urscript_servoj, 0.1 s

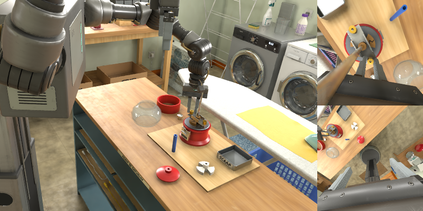R joints 161 9 -124 114 -40 56 -161, 380 -78 579, 0 0 -100, 0 -100 0, 110. L joints 87 33 -117 73 -58 12 32, 585 310 133, -3 -12 -99, -98 19 0, 21. Torso joints 869. Base. Camera 283 -896 828, 11 87 -49, 99 -7 8
servoj([2.8037, 0.1564, -2.1600, 1.9811, -0.6953, 0.9784, -2.8036]) # right
rq_move(0) # right
servoj([1.5174, 0.5689, -2.0382, 1.2743, -1.0183, 0.2011, 0.5583]) # left
rq_move(206) # left
set_torso([0.869])
set_base([0.000, 0.000, 0.0000])

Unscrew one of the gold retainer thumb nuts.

servoj([2.8042, 0.1545, -2.1580, 1.9796, -0.6952, 0.9804, -2.8018]) # right
servoj([1.4749, 0.6160, -1.9374, 1.3251, -1.0455, 0.0985, 0.9355]) # left
rq_move(227) # left
set_base([0.000, 0.000, 0.0002])
